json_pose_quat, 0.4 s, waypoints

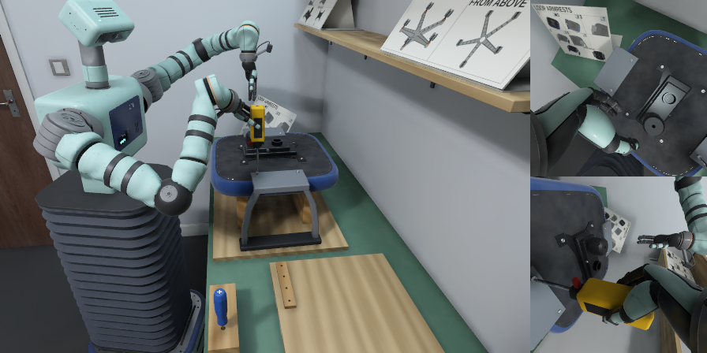R 488 29 424, 72 13 -68, -13 99 5, 37, tips 8 15 106, 18 63 107, 4 65 108. L 440 270 452, 6 -67 -74, 7 -73 68, 52, tips 12 -7 104, 18 -72 105, 3 -71 105. Base. Camera 615 -918 767, -9 87 -48, 99 11 0
{"right": {"position": [0.488, 0.029, 0.424], "rotation": [0.395, -0.052, 0.916, 0.048], "gripper": 0.037, "thumb": [0.008, 0.015, 0.106], "index": [0.018, 0.063, 0.107], "middle": [0.004, 0.065, 0.108]}, "left": {"position": [0.440, 0.270, 0.452], "rotation": [0.363, 0.931, 0.042, 0.016], "gripper": 0.052, "thumb": [0.012, -0.007, 0.104], "index": [0.018, -0.072, 0.105], "middle": [0.003, -0.071, 0.105]}, "base": [0.000, 0.000, 0.000]}

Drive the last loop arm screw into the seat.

{"right": {"position": [0.488, 0.031, 0.418], "rotation": [0.395, -0.053, 0.916, 0.049], "gripper": 0.022, "thumb": [0.009, 0.039, 0.102], "index": [0.017, 0.050, 0.103], "middle": [0.003, 0.055, 0.105]}}
